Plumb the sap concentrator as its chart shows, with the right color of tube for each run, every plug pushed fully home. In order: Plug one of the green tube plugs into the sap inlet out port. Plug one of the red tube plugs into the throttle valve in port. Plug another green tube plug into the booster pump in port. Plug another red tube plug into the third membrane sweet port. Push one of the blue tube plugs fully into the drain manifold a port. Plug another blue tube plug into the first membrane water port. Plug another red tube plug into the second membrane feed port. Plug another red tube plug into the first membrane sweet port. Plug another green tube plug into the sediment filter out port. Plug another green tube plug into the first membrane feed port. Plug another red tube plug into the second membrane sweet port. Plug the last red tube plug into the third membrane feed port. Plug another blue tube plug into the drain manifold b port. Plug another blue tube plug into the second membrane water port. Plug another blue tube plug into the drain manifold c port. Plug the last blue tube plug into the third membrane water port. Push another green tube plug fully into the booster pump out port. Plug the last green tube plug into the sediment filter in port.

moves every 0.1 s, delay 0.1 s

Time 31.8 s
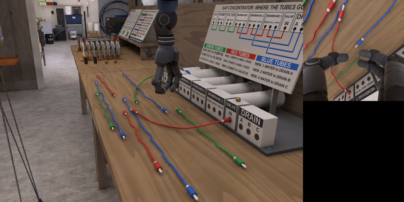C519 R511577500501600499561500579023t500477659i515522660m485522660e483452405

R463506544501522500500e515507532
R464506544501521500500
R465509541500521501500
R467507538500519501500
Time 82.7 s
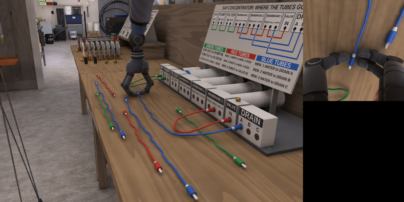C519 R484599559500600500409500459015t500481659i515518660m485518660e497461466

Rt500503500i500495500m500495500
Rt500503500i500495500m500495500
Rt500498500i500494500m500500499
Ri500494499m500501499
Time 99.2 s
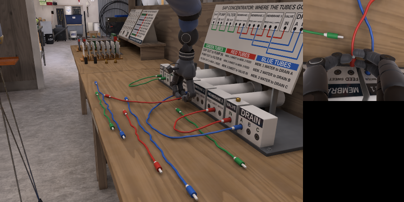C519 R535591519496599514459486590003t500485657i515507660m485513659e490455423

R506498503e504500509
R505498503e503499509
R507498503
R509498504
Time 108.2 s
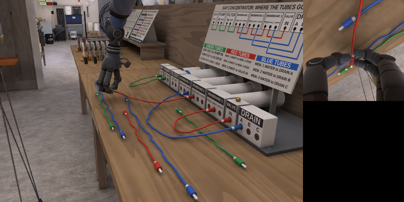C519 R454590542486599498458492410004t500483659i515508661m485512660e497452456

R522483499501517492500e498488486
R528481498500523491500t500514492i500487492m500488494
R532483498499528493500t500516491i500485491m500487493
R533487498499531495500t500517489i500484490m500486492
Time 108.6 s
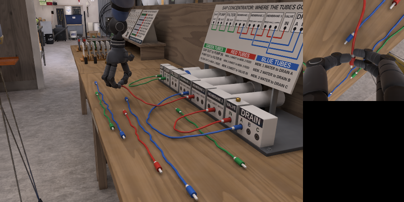C519 R466583541497600501429498429004t500483659i515508661m485512660e496447449

R533493499499532497500t500517490e498498491
R533497500499533498500e499500492
R532498499499534499500e499504491
R532498498499534499500e499506492
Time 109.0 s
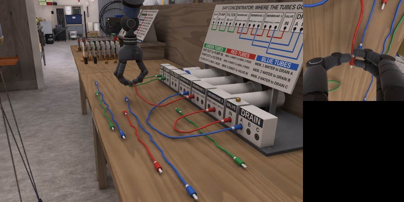C519 R482581541499600500404499473004t500483659i515507661m485512660e495446445

R532499498500534499500e499505490
R532498499500534499500
R532499498500533498500
R532500498500533497500
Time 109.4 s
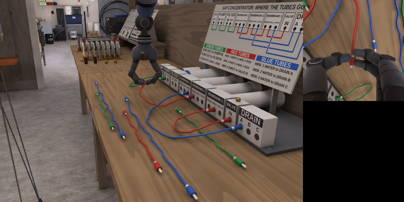C519 R497581540500600500403500525004t500483659i515507661m485512660e495449442

R532499499500533495500e500504500
R532500499499533493500
R533500500497532490500
R532503501495530489500
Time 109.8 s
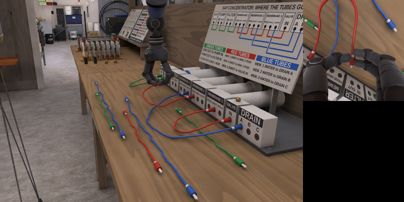C519 R512582539509600496428509569004t500483659i515507661m485512660e496450445

R529511504493528489500e506509539
R525519506492525489500e505512547
R517519506493517491500e503513542
R509513504495510493500
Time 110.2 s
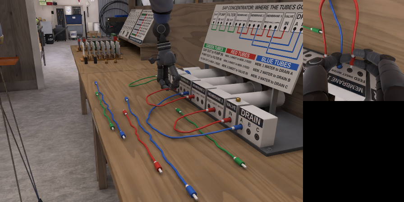C519 R524589541518597481460525588004t500483659i515507661m485512660e497455462

R503505501
R499500500499501498500
Rt500516491i500485492m500486493
Rt500513493i500488493m500489494
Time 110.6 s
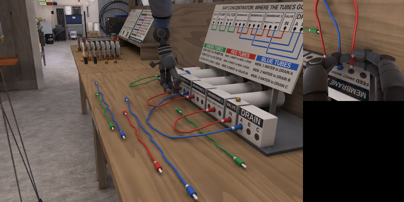C519 R525591541521595478465528589004t500483659i515507661m485512660e497456466

R499499501
Rm500489494
hold
R498499501
hold
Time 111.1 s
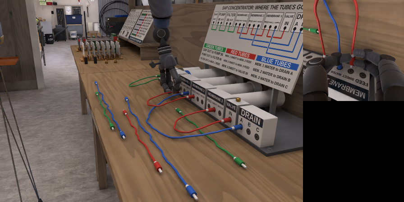C519 R525591541521595478465528589004t500483659i515507661m485511661e497456466

Re501494504
hold
Re500496502
hold
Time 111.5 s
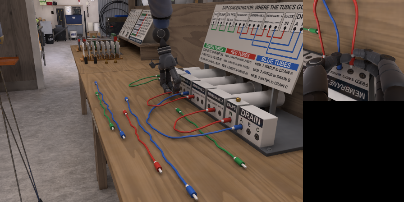C519 R525591541521595478465528589004t500483659i515507661m485511661e498455467

hold
R504497501
R508496503500500501500
R508497503
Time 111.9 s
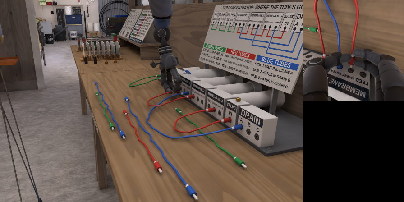C519 R527591542520596478464528589004t500483659i515507661m485511661e498454468

R506498503
R505498503
R506498503
R507498503t500514492i500487492
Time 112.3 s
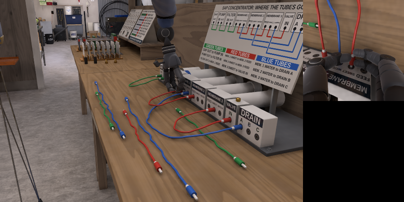C519 R530591543520596478464528589004t500483659i515507661m485511660e498455469

R509497503t500516491i500486492m500487493e500498507
R510497504t500517489i500484490m500486492e500499508
R512497504t500518489m500485492
R509498503m500485491
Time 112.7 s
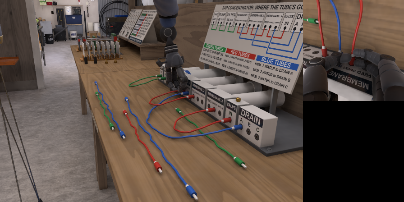C519 R533591544520596478464528589004t500483659i515507661m485511661e497454471

hold
R506497502
R503498502
R500498501
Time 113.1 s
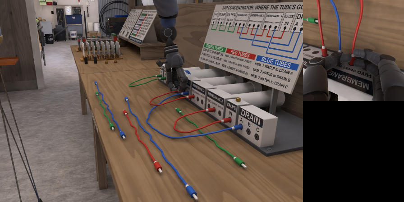C519 R533591544520596478465528589004t500483659i515507661m485511661e497454471

R498498500
R498498500
R498498500
hold
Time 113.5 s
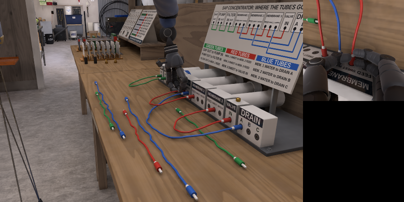C519 R532591544520596478465528589004t500483659i515507661m485511661e498454470

hold
hold
R498498500
R497498499
hold
hold
R498498500
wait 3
R499498500
hold
hold
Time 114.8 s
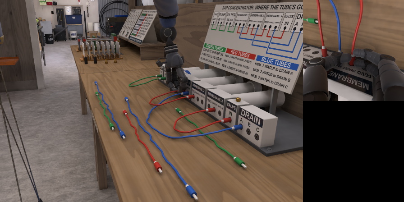C519 R532591543520596478465528589004t500483659i515507661m485511661e497454470

hold
R498498500
R497498500t500511493i500492494m500492495
Rt500501497i500505497m500503498
R497498500500499500500t500494499i500511498m500509499
Rt500493500i500513499m500510500
R497496500t500493502i500511500
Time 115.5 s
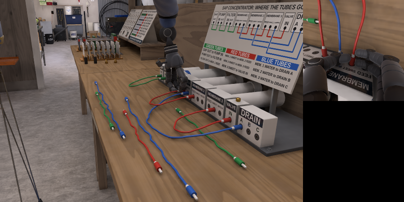C519 R532591543520596479464528589016t500479658i515517660m485518660e498454470

R493489500t500498500i500505500
R488482501501499501500i500501500m500501500
R485476497505495505500t500501500
R482474492509488510500
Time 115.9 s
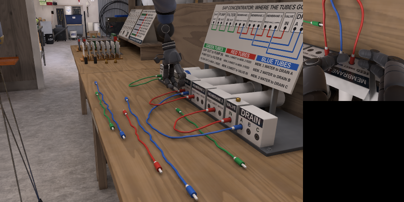C519 R528584543518597482460524589023t500477658i515522660m485522660e497451463

R482474485511481514500
R483478481510475516500e493490445
R491487476507470512500
R498497474503467506500
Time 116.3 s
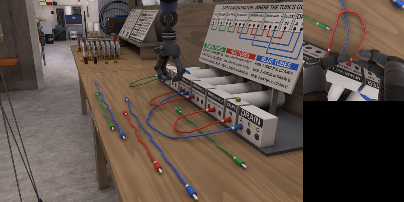C519 R522575535502600499428502569022t500477659i515522660m485522660e495445440

R501505471501465503500
R503504472500465501500
R503505470500466500500e494496481
R503505470500466500500
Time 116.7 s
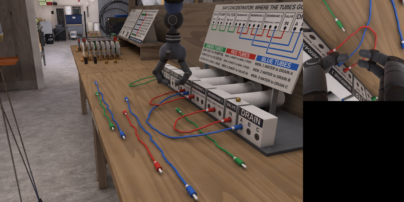C519 R523579522500600500403500523022t500477659i515522660m485522660e492444430

R503505470500465500500
R503504471500465500500
R502506472500467500500
R502504476500471500500e494507482
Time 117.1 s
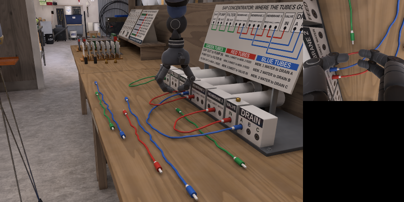C519 R525581509500600501404500470022t500477659i515522660m485522660e489444420

R502503481500478500500e495511486
R501502488500486500500
R499500494499493500500
hold
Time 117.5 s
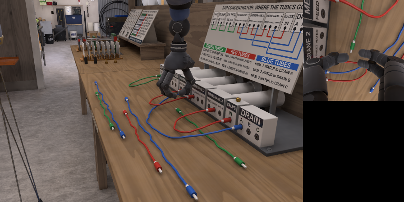C519 R526583503499600500414499448022t500477659i515522660m485522660e487446415

hold
hold
R501508496502500501500
R504519492503500502500
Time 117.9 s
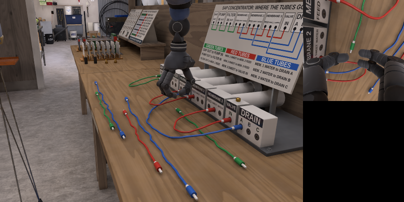C519 R526584503499600501414499448022t500477659i515522660m485522660e487447415

R505529489504501503500
R505532491504501503500
R502525494503500501500
R499515498
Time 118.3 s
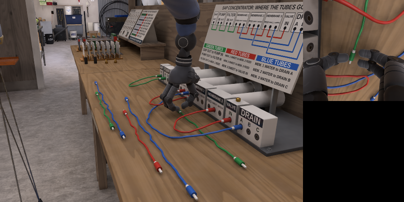C519 R529598499494600505414498449022t500477659i515522660m485522660e487453414

R498505500e503503503
hold
hold
hold
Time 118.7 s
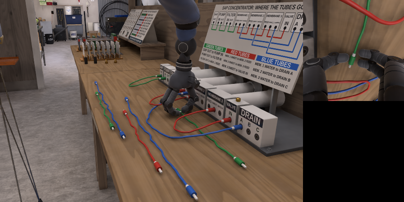C519 R528599499495600506414499449022t500477659i515522660m485522660e487454414

R499499499
hold
R499499499
Ri500500501
R499499500
